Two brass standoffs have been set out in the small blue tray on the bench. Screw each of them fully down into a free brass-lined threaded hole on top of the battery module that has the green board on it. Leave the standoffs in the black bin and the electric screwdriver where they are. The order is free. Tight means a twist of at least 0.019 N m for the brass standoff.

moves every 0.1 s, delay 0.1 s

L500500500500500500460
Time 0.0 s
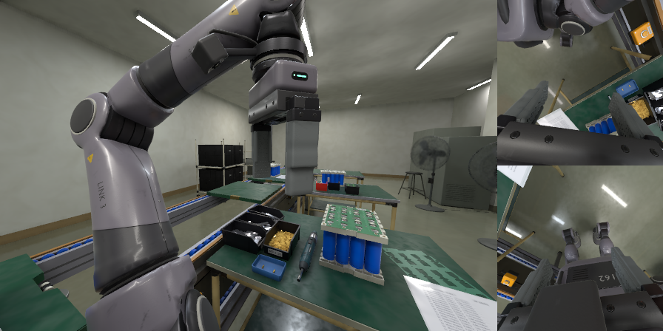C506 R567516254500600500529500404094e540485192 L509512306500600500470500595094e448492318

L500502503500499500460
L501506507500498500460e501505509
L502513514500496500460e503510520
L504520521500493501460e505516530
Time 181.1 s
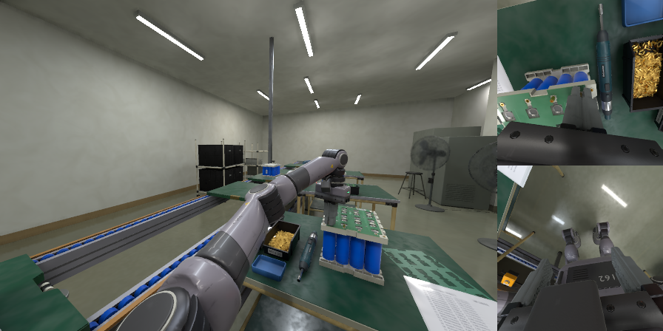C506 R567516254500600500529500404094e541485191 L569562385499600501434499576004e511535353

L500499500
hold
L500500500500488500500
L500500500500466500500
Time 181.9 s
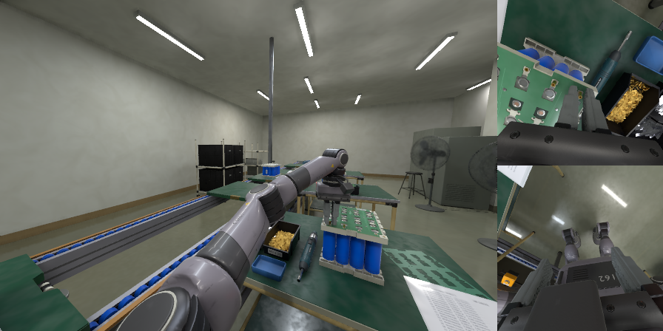C506 R567516254500600500529500404094e541485191 L569562385499600501401499513012e511535353

L500500500501446499500
L500500500501446499500
L500500500501446500500
L500500500500446500500
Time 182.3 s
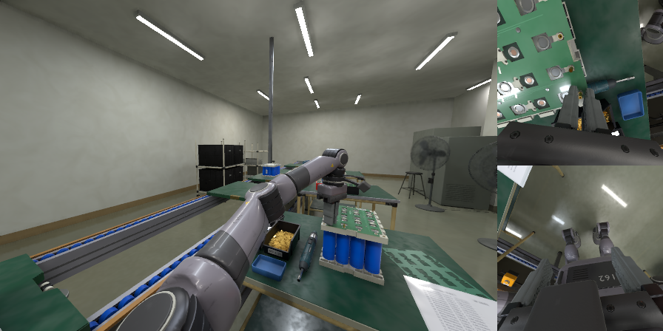C506 R567516254500600500530500404094e541485192 L569562385499600501422500438012e511534353

L500500500500445499500
L500500500501445499500
L500500500501446500500
L500500500501446500500
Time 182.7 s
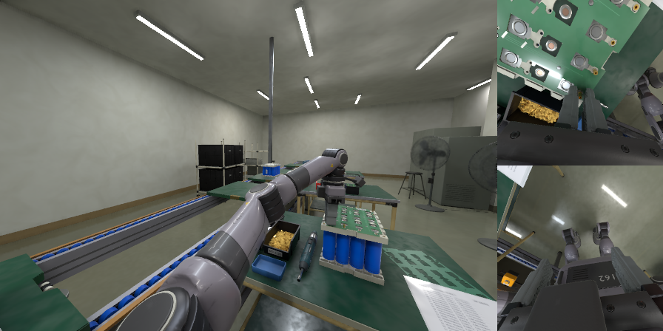C506 R567516254500600500529500404094e541485192 L569562385499600501491501400012e511534353

L500500500501446500500
L500500500501446500500
L500500500500446500500
L500500500500446500500
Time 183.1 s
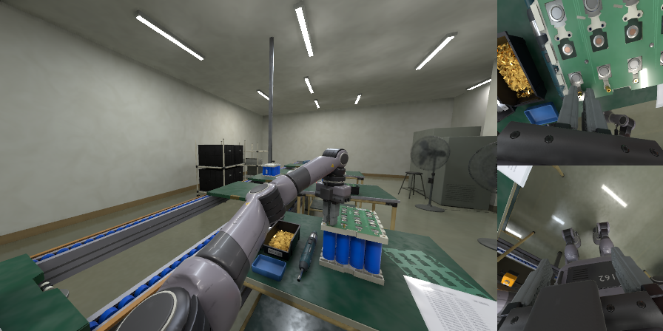C506 R567516254500600500529500404094e541485192 L569562385499600501565501424012e511535353

L500500500501446500500
L500500500501445500500
L500500500501446500500
L500500500501446500500
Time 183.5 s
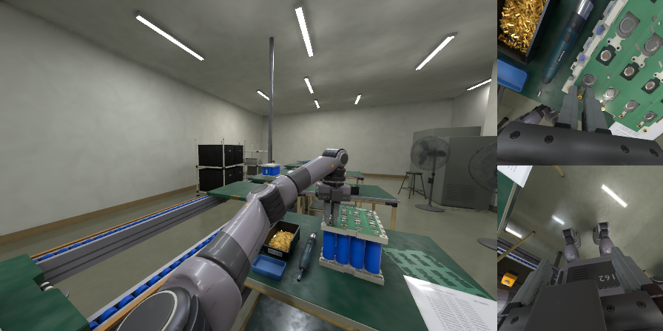C506 R567516254500600500529500404094e541485192 L569562385499600501599501485012e512535353

L500500500501446500500
L500500500501446499500
L500500500501446499500
L500500500500446500500e499497499
